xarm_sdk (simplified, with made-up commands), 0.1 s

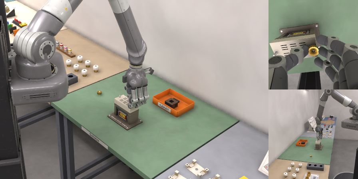R 488 166 130, 0 0 -100, 29 -96 0, 20, tips 0 -22 176, 30 16 176, 0 21 179, -30 14 177. Base. Camera 62 -1297 1123, 24 82 -52, 97 -25 4
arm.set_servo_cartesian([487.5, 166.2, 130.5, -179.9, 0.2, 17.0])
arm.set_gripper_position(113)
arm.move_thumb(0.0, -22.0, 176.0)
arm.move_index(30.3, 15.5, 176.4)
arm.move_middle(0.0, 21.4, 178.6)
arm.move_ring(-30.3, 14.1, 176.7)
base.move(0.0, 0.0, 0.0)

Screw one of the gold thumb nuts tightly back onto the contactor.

arm.set_servo_cartesian([488.5, 165.8, 129.3, -180.0, 0.1, -11.7])
arm.set_gripper_position(29)
arm.move_thumb(0.0, -14.2, 173.6)
arm.move_index(30.3, 16.2, 176.4)
arm.move_middle(0.0, 10.6, 175.4)
arm.move_ring(-30.3, 14.0, 176.7)
